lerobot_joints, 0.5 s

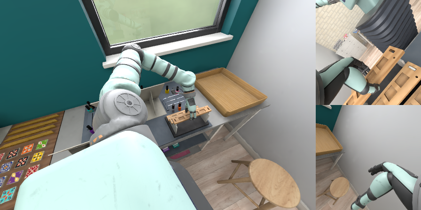R joints 118 73 -75 99 -120 103 -158, 494 -199 558, 0 0 -100, 100 0 0, 81, tips 13 -10 103, 18 89 104, 3 90 105. L joints 61 82 -83 103 147 -62 -78, 374 296 150, 3 -1 -100, 25 97 0, 35, tips 16 -15 105, 17 -64 106, 2 -63 106. Torso joints 303. Base. Head 60 48. Camera 67 69 668, 28 58 -76, 86 -50 -6
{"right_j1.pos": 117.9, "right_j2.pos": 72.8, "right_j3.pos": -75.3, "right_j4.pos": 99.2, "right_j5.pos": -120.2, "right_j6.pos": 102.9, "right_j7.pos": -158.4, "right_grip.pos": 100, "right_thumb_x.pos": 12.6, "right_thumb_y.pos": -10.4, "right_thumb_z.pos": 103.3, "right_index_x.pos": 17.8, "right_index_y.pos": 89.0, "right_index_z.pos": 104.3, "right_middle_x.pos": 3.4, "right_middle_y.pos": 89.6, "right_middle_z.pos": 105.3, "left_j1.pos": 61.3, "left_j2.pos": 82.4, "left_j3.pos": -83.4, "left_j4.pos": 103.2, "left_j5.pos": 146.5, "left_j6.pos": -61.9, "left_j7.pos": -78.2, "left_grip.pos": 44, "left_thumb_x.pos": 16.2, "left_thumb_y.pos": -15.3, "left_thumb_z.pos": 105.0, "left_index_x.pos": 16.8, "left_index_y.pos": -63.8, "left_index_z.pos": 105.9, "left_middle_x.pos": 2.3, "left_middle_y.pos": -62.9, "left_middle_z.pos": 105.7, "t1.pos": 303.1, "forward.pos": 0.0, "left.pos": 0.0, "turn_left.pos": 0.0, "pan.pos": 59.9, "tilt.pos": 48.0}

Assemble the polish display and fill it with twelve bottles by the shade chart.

{"right_j1.pos": 117.9, "right_j2.pos": 72.8, "right_j3.pos": -75.3, "right_j4.pos": 99.2, "right_j5.pos": -120.2, "right_j6.pos": 102.9, "right_j7.pos": -158.4, "right_grip.pos": 100, "right_thumb_x.pos": 12.6, "right_thumb_y.pos": -10.3, "right_thumb_z.pos": 103.3, "right_index_x.pos": 17.8, "right_index_y.pos": 89.0, "right_index_z.pos": 104.3, "right_middle_x.pos": 3.4, "right_middle_y.pos": 89.6, "right_middle_z.pos": 105.3, "left_j1.pos": 61.1, "left_j2.pos": 81.5, "left_j3.pos": -83.4, "left_j4.pos": 103.4, "left_j5.pos": 144.9, "left_j6.pos": -60.4, "left_j7.pos": -78.0, "left_grip.pos": 26, "left_thumb_x.pos": 16.2, "left_thumb_y.pos": -33.1, "left_thumb_z.pos": 101.1, "left_index_x.pos": 17.0, "left_index_y.pos": -54.6, "left_index_z.pos": 104.7, "left_middle_x.pos": 2.5, "left_middle_y.pos": -54.6, "left_middle_z.pos": 103.9, "t1.pos": 303.1, "forward.pos": 0.2, "left.pos": 0.0, "turn_left.pos": 0.0, "pan.pos": 59.8, "tilt.pos": 47.9}
